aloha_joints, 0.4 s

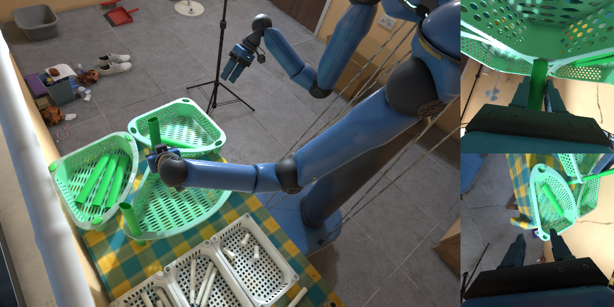R joints 23 -7 130 35 -104 37, 430 -228 211, 42 43 -80, 57 56 60, 50. L joints 8 19 82 47 -81 -67, 632 132 160, 38 -67 -64, 86 50 -2, 31. Torso joints 646. Base. Camera 457 650 922, -7 -58 -81, -99 -6 13
[0.140, 0.332, 1.424, 0.813, -1.414, -1.165, 0.33, 0.402, -0.128, 2.275, 0.617, -1.821, 0.645, 0.53, 0.646, 0.000, 0.000, 0.000]

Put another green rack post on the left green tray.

[0.140, 0.332, 1.401, 0.816, -1.398, -1.180, 0.31, 0.402, -0.128, 2.275, 0.617, -1.821, 0.645, 0.53, 0.646, 0.000, 0.000, 0.000]
